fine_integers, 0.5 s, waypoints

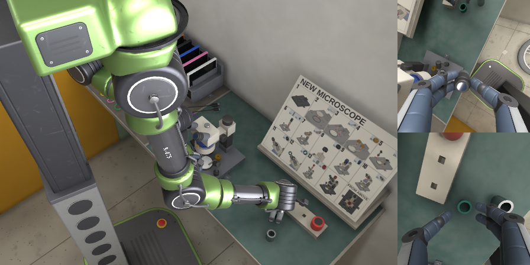R 460 -249 773, 0 0 -100, -72 -70 0, 41, tips 0 -30 145, 12 29 146, -12 29 146. L 236 -61 916, 37 -5 -93, -80 -53 -29, 20, tips 0 18 144, 12 -18 146, -12 -19 146. Base. Camera -59 -692 1991, 28 56 -78, 89 -45 0
46042,-24916,77323,-28943,12189,-44,4140,0,-2964,14485,1151,2861,14602,-1151,2911,14639,23603,-6106,91611,-25747,14436,-5332,1976,0,1824,14434,1152,-1807,14633,-1151,-1917,14645,0,0,0

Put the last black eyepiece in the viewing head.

46056,-24918,77327,-28943,12185,-47,4115,0,-2971,14480,1151,2872,14595,-1152,2935,14633,22836,5130,100271,-20405,15324,-6787,544,0,392,13853,1151,-663,14238,-1151,-572,14154,1,3,-1
